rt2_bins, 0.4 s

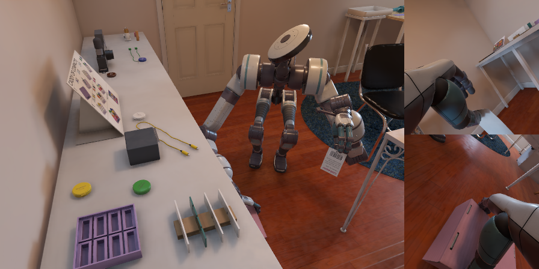R 664 -115 100, 10 -4 -99, -50 86 -9, 119, tips 21 -25 145, 30 145 143, 6 143 147. L 772 266 753, 64 3 -77, -77 -3 -64, 43, tips 21 -27 154, 30 -90 154, 6 -90 154. Base. Camera 1784 -44 1448, -79 -23 -56, -26 96 -2

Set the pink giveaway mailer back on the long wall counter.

0 123 138 145 115 151 87 0 128 128 128 128 128 128 128 128 128 128 128 128 128 128 128 162 128 128 128 128 128 128 128 128 128 128 128 128
